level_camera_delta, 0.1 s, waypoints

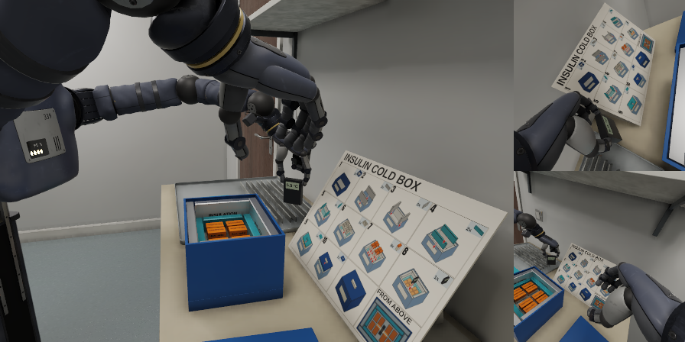R 10 65 363, 2 88 47, 85 -26 46, 44, tips 15 17 124, 21 76 125, 4 76 125, -13 76 121, -27 79 109. L 104 254 812, 3 100 2, -89 2 46, 29, tips 15 -16 124, 15 -76 125, 6 -44 66, -10 -40 59, -21 -41 54. Base. Camera 435, 0 27 96, 100 -2 0

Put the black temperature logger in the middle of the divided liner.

R500499500500500500499t500500499m500499500r500500500l500500500 L489465433503478495485t500488498i501511498m500499497r500499497l500499497 B500500500
